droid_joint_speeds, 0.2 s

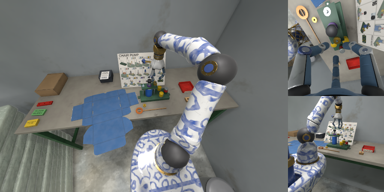R joints -134 -31 -118 85 -27 80 68, 530 -38 225, 0 0 -100, 63 -78 0, 40, tips 0 -28 146, 24 14 147, -25 14 147. Torso joints 481. Base. Head -10 51. Camera 14 138 679, 62 -11 -78, -17 -99 0

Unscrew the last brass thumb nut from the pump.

[-0.03, -0.12, -0.14, 0.28, -0.09, -0.36, 0.20, 0.72, 0.000, 0.000, 0.000, 0.000, 0.000, 0.000, 0.000, 0.000, 0.000, -0.002, 0.000, 0.000, 0.00, 0.00, 0.00]
